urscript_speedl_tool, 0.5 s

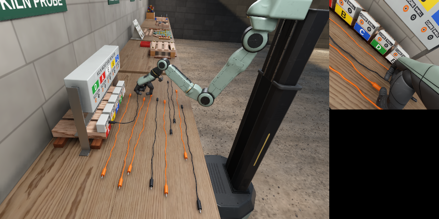R -107 587 1110, 0 99 11, -100 0 1, 13, tips 22 34 129, 23 79 131, 8 52 90, -13 48 79. Base. Camera 622, 3 53 85, 100 -6 0

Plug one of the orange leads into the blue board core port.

speedl(in_tool([0.003, 0.000, -0.027, -0.01, -0.27, 0.00]), a=5)
rq_move(232)
set_thumb([0.000, 0.003, -0.001])
set_index([-0.001, -0.006, -0.002])
set_middle([0.000, 0.002, 0.000])
set_ring([0.000, 0.000, 0.002])
set_base([0.000, 0.000, 0.000])
